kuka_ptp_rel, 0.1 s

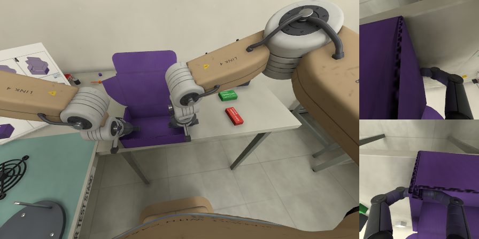R joints 107 -3 -114 96 -70 -9 98, 436 -74 815, 36 -6 -93, 1 100 -6, 6, tips 0 -13 127, 0 9 124. L joints 105 15 -120 114 -65 -36 87, 468 161 810, 60 0 -80, 14 98 10, 5, tips 0 8 129, 0 -13 130. Torso joints 409. Base. Head -9 50. Camera 104 -10 1273, 63 -10 -77, -15 -99 0

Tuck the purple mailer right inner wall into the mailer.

R: PTP_REL {A1 -0.12, A2 2.08, A3 0.53, A4 1.68, A5 1.38, A6 -0.94, A7 -0.22}
R: GRIP(0.3)
L: PTP_REL {A1 0.00, A2 0.02, A3 -0.01, A4 0.05, A5 0.00, A6 -0.04, A7 0.03}
L: GRIP(0.0)
